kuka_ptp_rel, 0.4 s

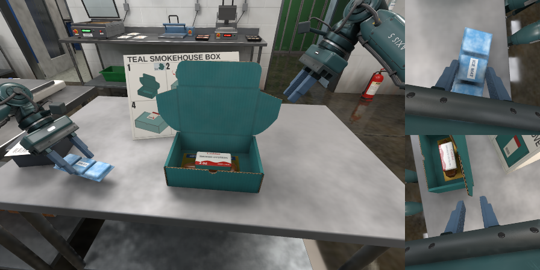R joints 94 26 -58 47 -83 106 -64, 599 -192 214, -1 48 -88, 100 1 -1, 28. L joints 70 66 -63 75 -64 98 -92, 456 375 57, -13 -56 -82, -97 23 0, 51. Torso joints 317. Base. Head 5 36. Camera 117 8 412, 81 7 -58, 8 -100 0

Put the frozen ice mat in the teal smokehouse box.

L: PTP_REL {A1 8.53, A2 -3.68, A3 0.58, A4 5.87, A5 2.50, A6 1.56, A7 14.82}
L: GRIP(41.6)
